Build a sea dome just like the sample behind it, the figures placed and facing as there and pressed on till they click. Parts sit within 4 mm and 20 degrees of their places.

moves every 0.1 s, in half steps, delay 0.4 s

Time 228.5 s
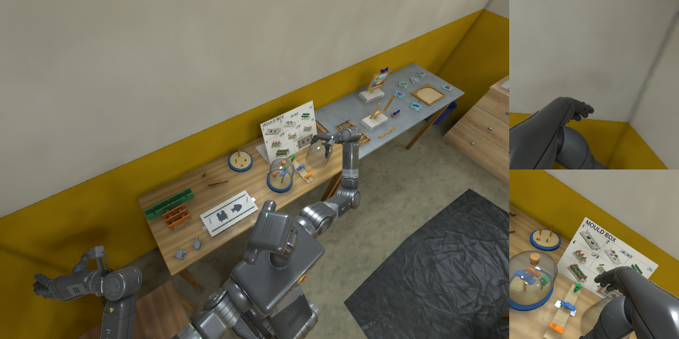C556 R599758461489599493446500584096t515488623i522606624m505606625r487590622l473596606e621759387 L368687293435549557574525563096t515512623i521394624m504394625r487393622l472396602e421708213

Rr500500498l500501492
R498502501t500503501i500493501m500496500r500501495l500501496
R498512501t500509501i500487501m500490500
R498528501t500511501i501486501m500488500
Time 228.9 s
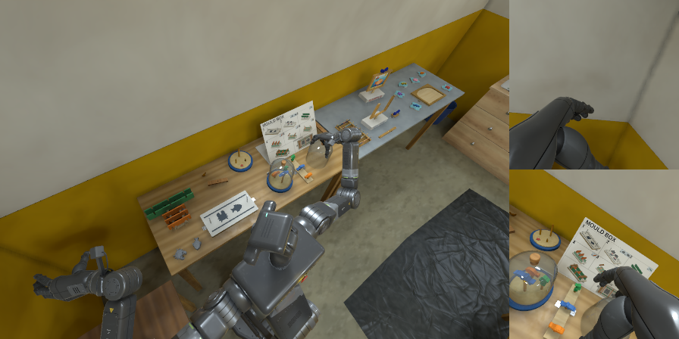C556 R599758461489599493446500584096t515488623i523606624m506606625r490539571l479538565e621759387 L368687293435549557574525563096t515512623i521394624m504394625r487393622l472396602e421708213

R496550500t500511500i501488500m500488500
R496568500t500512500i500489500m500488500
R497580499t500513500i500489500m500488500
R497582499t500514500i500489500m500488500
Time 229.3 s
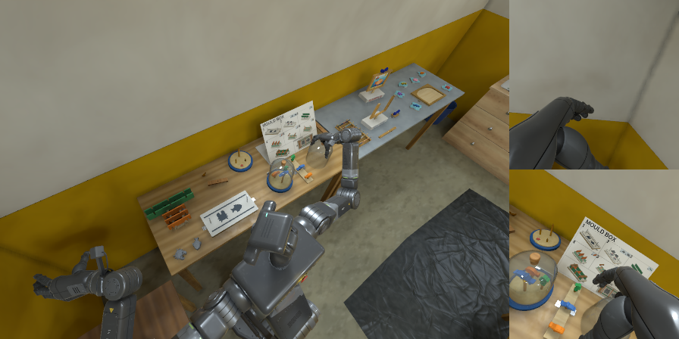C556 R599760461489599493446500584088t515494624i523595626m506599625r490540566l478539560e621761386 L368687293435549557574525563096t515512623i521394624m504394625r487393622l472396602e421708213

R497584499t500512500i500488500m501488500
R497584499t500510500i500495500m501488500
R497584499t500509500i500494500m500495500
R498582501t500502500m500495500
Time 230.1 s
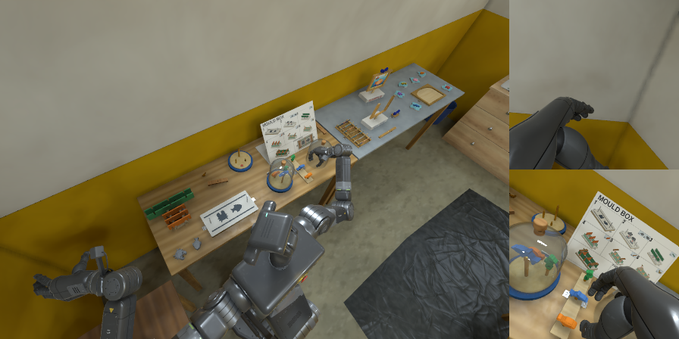C556 R598791460489599493446500584035t515522624i524571626m506572625r490540566l478539560e616776375 L368687293435549557574525563096t515512623i521394624m504394625r487393622l472396602e421708213

R498546501t501511498i499495499m500494499r500500498l501500498
R497540499t500501500i500501500m500501500r500500501l501500500
R498530501m500502500r500500501
R498520501r500500501
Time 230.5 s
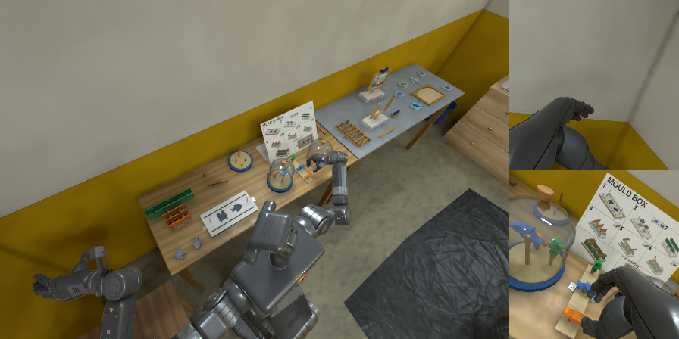C556 R598807460489599493445500584030t515523624i524568625m506569625r490540566l478539560e613780372 L368687293435550557574525563096t515512623i521394624m504394625r487393622l472396602e421708213

hold
hold
hold
R498508501
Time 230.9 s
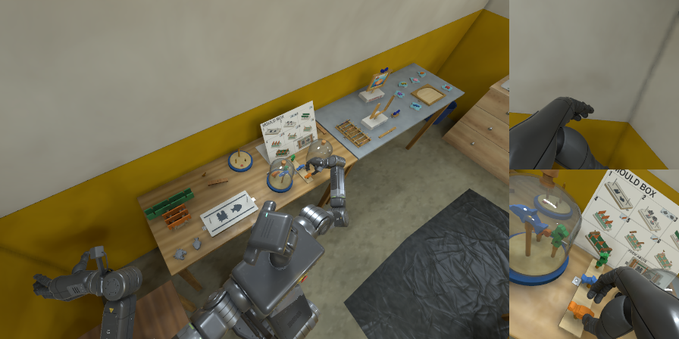C556 R598814460489599493445500584028t515525624i524569625m507569625r490540566l479539560e612781371 L368687293435549557574525563096t515512623i521394624m504394625r487393622l472396602e421708213

R497520499501500497500
R497530499
R498530501
R498526501500502500500
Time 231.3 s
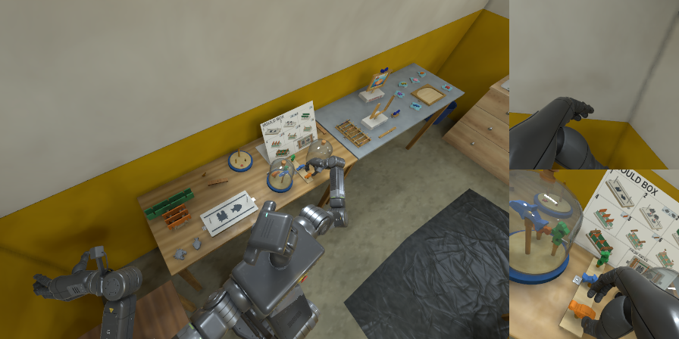C556 R598814460489599493445500584029t515525624i524569625m507569625r490540566l479539560e612782371 L368687293435549557574525563096t515512623i521394624m504394625r487393622l472396602e421708213

R498518501
hold
hold
hold
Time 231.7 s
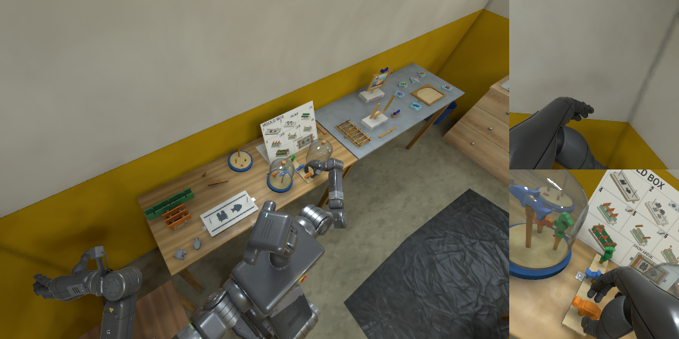C556 R598820460490599493445500584029t515525624i524569625m507569625r490540566l479539560e610783370 L368687293435549557574525563096t515512623i521394624m504394625r487393622l472396602e421708213

Rt500505500i500495500m500496500
R500500500
Rt500505500i500495500m500496500
Rt500504500i500495500m500495500
Rt500504500i500495500
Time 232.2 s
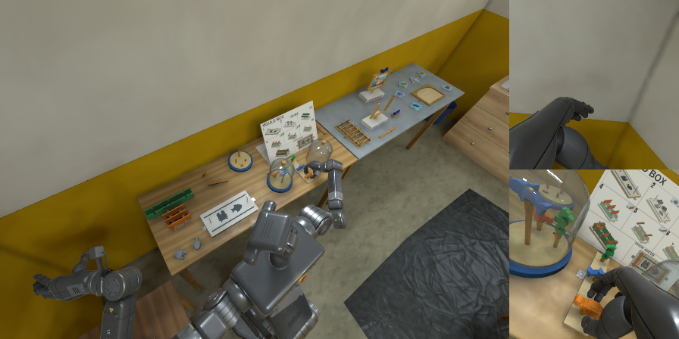C556 R598822460490599493446500584025t515527624i524567626m507567625r490540566l479539560e610783369 L368687293435549557574525563096t515512623i521394624m504394625r487393622l472396602e421708213

Ri500494500m500495500
Rt500504500i500494500m500495500
Rt500499500i500499500m500498500
Rt501506498i499497498m500499499r500500499
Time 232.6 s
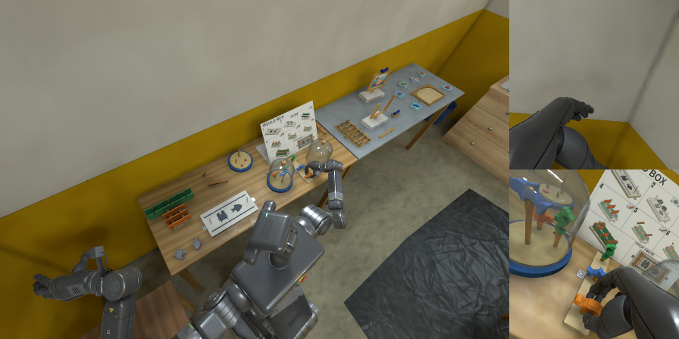C556 R598822460490599493446500584014t515532624i524561626m507562625r490540566l479539560e610783369 L368687293435549557574525563096t515512623i521394624m504394625r487393622l472396602e421708213

Rt501512497i499495498m499497498r500500497l500500497
R498500501t502516495i498493497m499495497
Rt502514496r500500497
Ri498491497m500493497r500500497l501500498
Rr500500497l501501498
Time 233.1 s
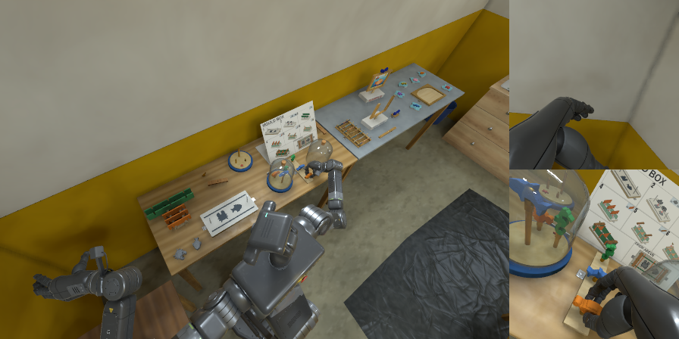C556 R598822460490599493446500584012t515532624i524559626m507560625r490540566l479539559e610783369 L368687293435549557574525563096t515512623i521394624m504394625r487393622l472396602e421708213

Rt501514496r500500497l501501498
Rr500500497l500500498
hold
R498498501r500501497l500500498
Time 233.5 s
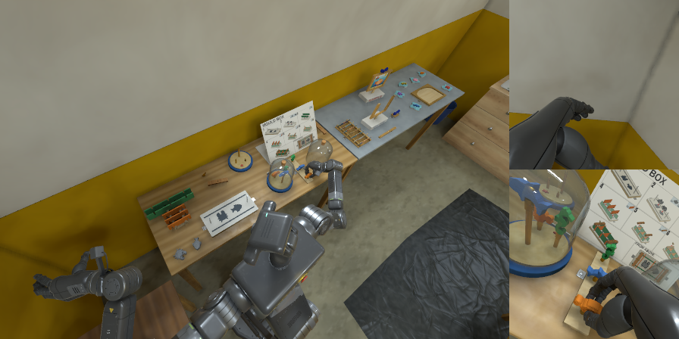C556 R598822460490599493446500584011t515534624i523559625m506560625r490540562l479540556e610783369 L368687293435549557574525563096t515512623i521394624m504394625r487393622l472396602e421708213

R498490501
R497480502
R494458509t502514495r500501499l500501499
R488436514
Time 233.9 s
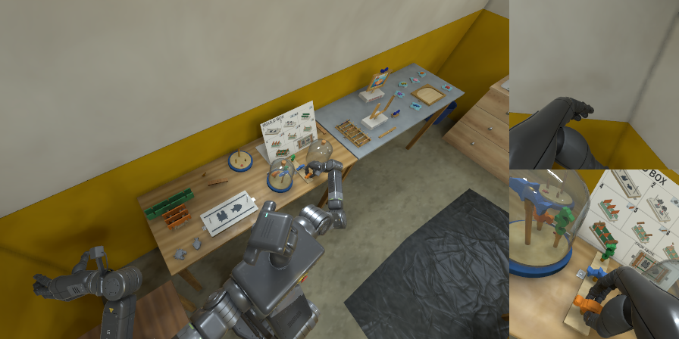C556 R598822460490599493446500584011t515533624i523559625m506560625r490540559l479540554e610783369 L368687293435550557574525563096t515512623i521394624m504394625r487393622l472396602e421708213

R479414522
R471406529r499501499l500501499
R461406533
R453410534
